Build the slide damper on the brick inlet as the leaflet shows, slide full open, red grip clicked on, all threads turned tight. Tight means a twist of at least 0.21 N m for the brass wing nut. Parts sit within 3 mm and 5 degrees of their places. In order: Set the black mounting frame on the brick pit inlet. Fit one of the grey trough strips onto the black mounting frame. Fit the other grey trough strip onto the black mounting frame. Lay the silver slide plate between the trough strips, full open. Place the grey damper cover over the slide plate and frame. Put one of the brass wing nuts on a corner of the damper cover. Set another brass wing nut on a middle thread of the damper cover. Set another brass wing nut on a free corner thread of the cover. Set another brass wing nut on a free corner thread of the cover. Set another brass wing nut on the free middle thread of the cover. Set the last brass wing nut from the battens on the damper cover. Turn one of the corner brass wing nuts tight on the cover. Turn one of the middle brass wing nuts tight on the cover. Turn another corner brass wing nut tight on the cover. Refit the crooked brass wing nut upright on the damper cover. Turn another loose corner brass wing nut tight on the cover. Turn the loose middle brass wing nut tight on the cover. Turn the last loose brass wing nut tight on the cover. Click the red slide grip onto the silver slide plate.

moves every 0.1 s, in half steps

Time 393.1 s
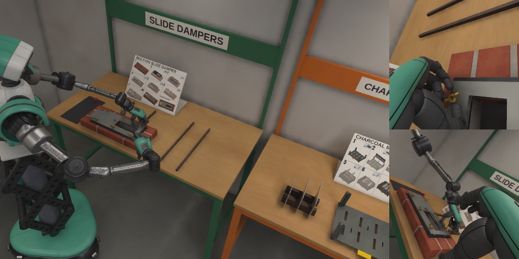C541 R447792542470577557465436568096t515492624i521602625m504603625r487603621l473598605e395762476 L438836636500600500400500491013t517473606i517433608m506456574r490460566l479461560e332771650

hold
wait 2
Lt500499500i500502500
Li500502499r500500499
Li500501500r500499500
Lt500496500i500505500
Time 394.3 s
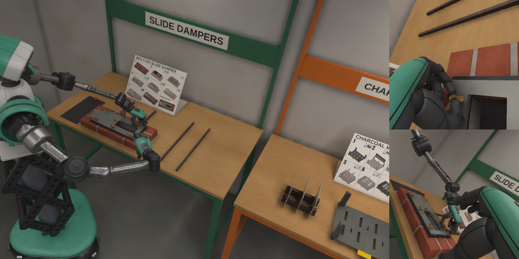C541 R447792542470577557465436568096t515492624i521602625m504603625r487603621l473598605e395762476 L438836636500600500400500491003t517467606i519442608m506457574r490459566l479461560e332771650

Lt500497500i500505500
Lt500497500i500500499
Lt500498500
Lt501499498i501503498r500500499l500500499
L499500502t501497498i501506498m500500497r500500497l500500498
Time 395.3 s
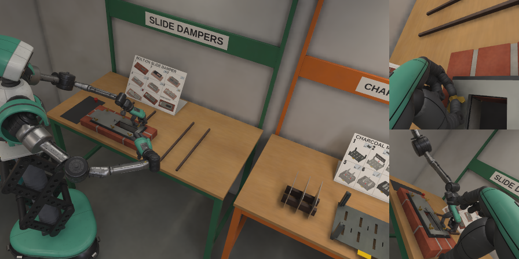C541 R447792542470577557465436568096t515492624i521602625m504603625r487603621l473598605e395762476 L438836636500600500400500491000t518466607i519445607m506456569r490459561l479461555e332771650

hold
hold
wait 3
L500498500
L500496500
L500492500m500500499l500500499
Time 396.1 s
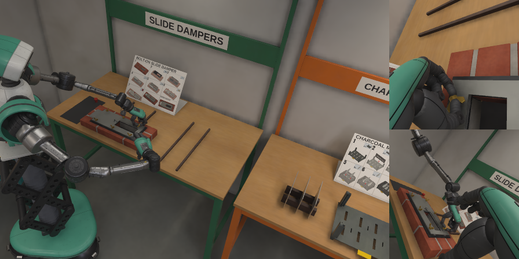C541 R447792542470577557465436568096t515492624i521602625m504603625r487603621l473598605e395762476 L438836636500600500400500491000t518466607i519445608m506456568r490459561l479460555e332771650

L500490500
L500490500
hold
L500496500
hold
hold
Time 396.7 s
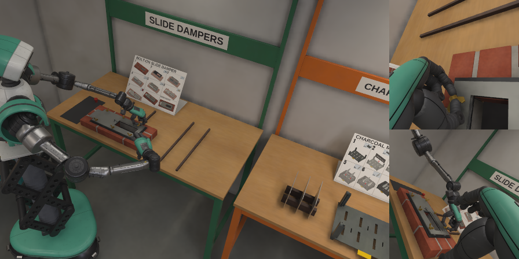C541 R447792542470577557465436568096t515492624i521602625m504603625r487603621l473598605e395762476 L438834636500600500400500491000t518466607i519445608m506456568r490459560l478460554e332770650

L497484501
L495470502500502500500
L479462512500506500500
L461464522498510499500
L434474538496518499500e434486562
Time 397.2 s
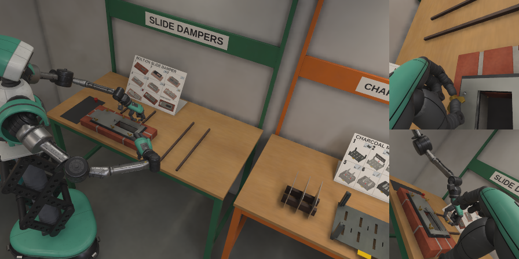C541 R447792542470577557465436568096t515492624i521602625m504603625r487603621l473598605e395762476 L434827639500600500400500494000t518466607i519445608m506456568r490459560l478460554e327769656

L413486550496522499500i501503498e415484568
L402492557496524499500t500496498i501504498r500500499
L401494555494526498500m500499499l500499499
L400494550494528498500t500495498m500499498r500499498l500499498
L397496547494530500500i500504498m500500497r500499498
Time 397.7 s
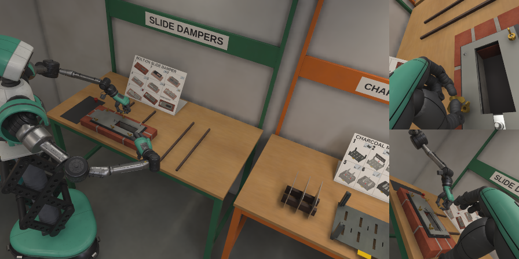C541 R447791542470577557465436568096t515492624i521602625m504603625r487603621l473598605e395762476 L412825651502600497401503514000t517466607i519446607m506456567r490459560l478459554e302764671

L396498543494530500500m500500497r500499498l501499498
L396500538494530498500t501494497r500499498
L391502532494532498500m500499498r500499498l500499499
L390502530494532498500
L390504525494534498500
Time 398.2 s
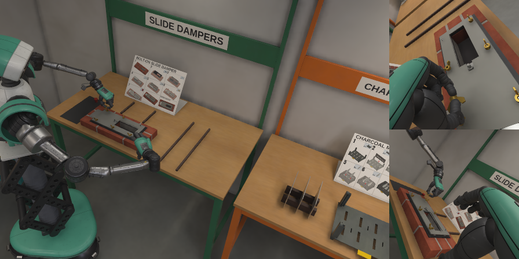C541 R447792542470577557465436568096t515492624i521602625m504603625r487603621l473598605e395762476 L382825661503600492410506543000t517466607i519446607m506455563r490457556l478458551e279756676

L391506522494534498500
L391506522492534497500
L391504522492534497500
L389506521494534498500
L392508520494534498500
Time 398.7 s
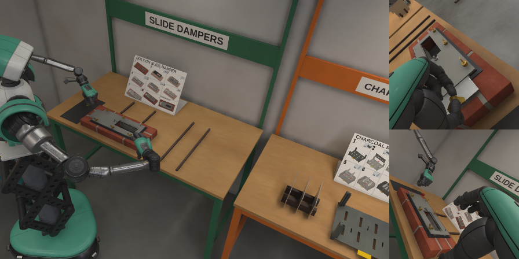C541 R447792542470577557465436568096t515492624i521602625m504603625r487603621l473598605e395762476 L353826666503599487427511568000t517466607i519446607m506455563r490457556l478458551e263745676

L398516520494532500500
L409526517494528500500
L425538514496524499500
L443546512498518499500
L457552508498514499500t500496498i500502500m500500501
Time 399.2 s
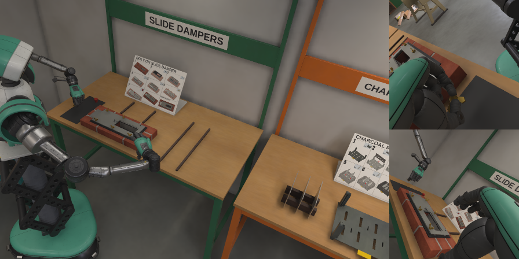C541 R447792542470577557465436568096t515492624i521602625m504603625r487603621l473598605e395762476 L331833670501599483446515583000t517466607i519446607m506455563r490457556l478458551e259741675

L462556506497512501500t500497498i500501500m500501502r500501501l501501501
L469548504498510499500m500501503r500501502l501501502
L477536505500506500500m500501503r500501503l501501503
L489520502500504500500m500500503
hold
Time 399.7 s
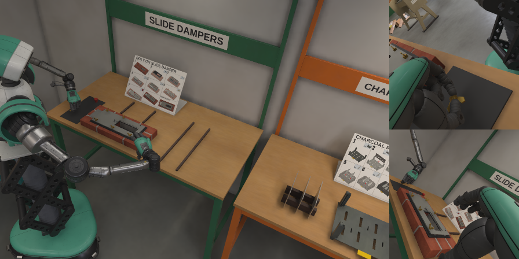C541 R447791542470577557465436568096t515492624i521602625m504603625r487603621l473598605e395762476 L324844671500598481452516586000t517466607i519445608m506456566r490458559l479459554e261747674

hold
L500498500
hold
L500502500
L500506500
L500510500
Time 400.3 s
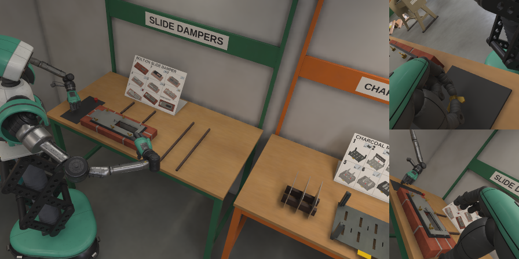C541 R447792542470577557465436568096t515492624i521602625m504603625r487603621l473598605e395762476 L324845671500598481452516586000t517466607i519445608m506456567r490458560l479459554e261748674

L498510499
L498510499
L500510500
L500510500
L500510500
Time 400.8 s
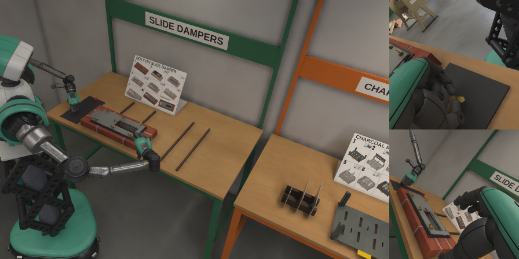C541 R447792542470577557465436568096t515492624i521602625m504603625r487603621l473598605e395762476 L324848671500598481452516586000t517466607i519445608m506456567r490458560l479459554e262750674

L500508500
L500504500
L500504500
L500504500
L500504500
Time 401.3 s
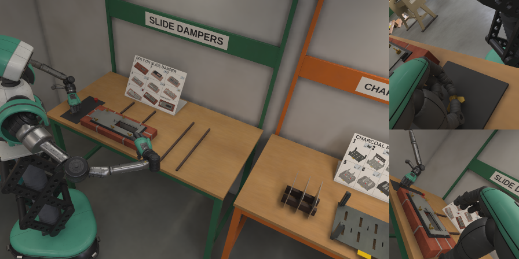C541 R447792542470577557465436568096t515492624i521602625m504603625r487603621l473598605e395762476 L324850671500598481452516586000t517466607i519445608m506456567r490458560l479459554e262751674

L500504500
hold
L500500500
hold
hold
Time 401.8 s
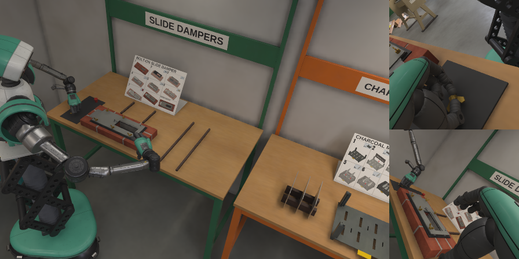C541 R447792542470577557465436568096t515492624i521602625m504603625r487603621l473598605e395762476 L324850671500598481452516586000t517466606i519445608m506456567r490458560l479459554e262751674

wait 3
Lt500498499m500500501r500501501
Lt500499500i500501500r500500501
Lt500501500i500499500m500500499r500500499
Lm500500499r500499499
Lt500502500i500498500
Lt500503500i500497500
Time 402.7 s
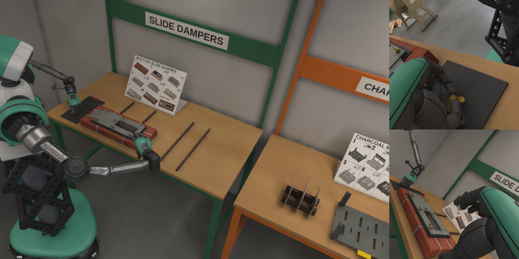C541 R447792542470577557465436568096t515492624i521602625m504603625r487603621l473598605e395762476 L324850671500598481452516586002t517467606i519444608m506456567r490458560l479459554e262751674

Lt500505501i499496500
Lt500509501i499489500m500500504r500500502l500500502
Lt500506501m500500505r500500503
Lt500502499m500500505r500500502
L500498500i500498499m500500504r500500502l500500502
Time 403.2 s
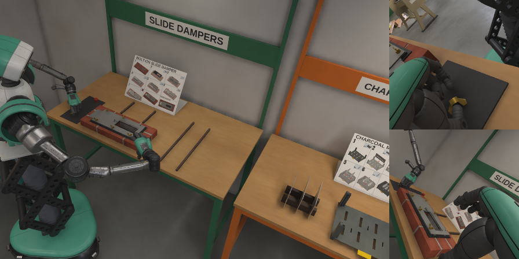C541 R447792542470577557465436568096t515492624i521602625m504603625r487603621l473598605e395762476 L324850671500598481452516586016t517475607i518432608m506456572r490458562l478459556e262751674

L500488500t499502499i499498499r500500502
L500474500i499498500
L500476500t500502500l500501501
L500488500r500501501e491500497
Le488516492
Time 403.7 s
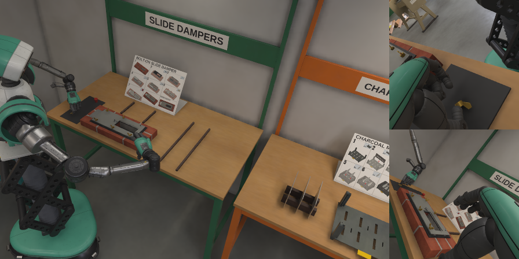C541 R447792542470577557465436568096t515492624i521602625m504603625r487603621l473598605e395762476 L324846671500598482452516586018t517476606i517430608m506456574r490458564l478460558e261749674

Lr500501501l501501501
Lr500501501e490516492
L500500500e487522489
Le486526487
Lr500500501e486526485
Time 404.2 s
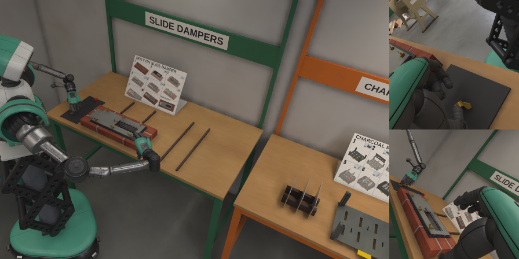C541 R447792542470577557465436568096t515492624i521602625m504603625r487603621l473598605e395762476 L324846671500598481452516586018t517477606i517430608m506456574r490460565l479461559e258754671

Le484534480
Le484540478
Le486544474
L501498498e487548470
L501498498e491554465
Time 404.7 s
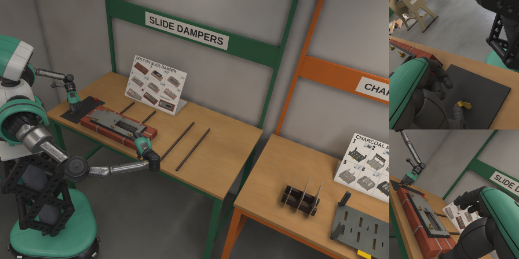C541 R447791542470577557465436568096t515492624i521602625m504603625r487603621l473598605e395762476 L324846671500598481452516586018t517477606i517430608m506456574r490460566l479461559e254765665

Le494558462
Le501558460
Le506558458
Le513558456
L500494500499496502500t499505500i499494499e511544463
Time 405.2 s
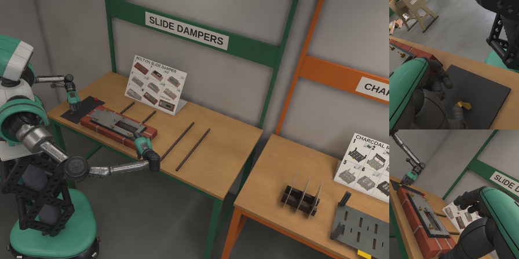C541 R447791542470577557465436568096t515492624i521602625m504603625r487603621l473598605e395762476 L324846671500598482452516586018t517477606i517430608m506456574r490460566l479461559e254780654

L500482500497490503500t499506500e498518480
L499480502496480505500i499495500
L499492502494470504500
L499500502492464506500
L499502502492464506500
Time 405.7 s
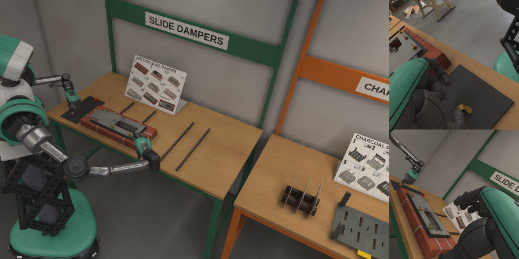C541 R447792542470577557465436568096t515492624i521602625m504603625r487603621l473598605e395762476 L324843672500597477435518573027t516482606i516424608m506456574r490460566l479461559e251783649

L499502502492464506500
L499504502492462506500
L499504504492462506500
L499502504492462506500
L497502501492462506500
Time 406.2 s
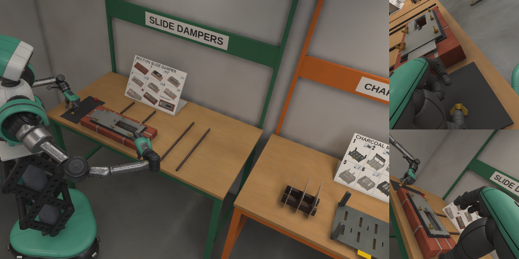C541 R447792542470577557465436568096t515492624i521602625m504603625r487603621l473598605e395762476 L324844672505595470413518545027t516482606i516424608m506456574r490460566l479461559e247785642

L497502501492462506500
L499502502492464506500
L499504502491464507500
L497504501491464507500
L497502503492462506500
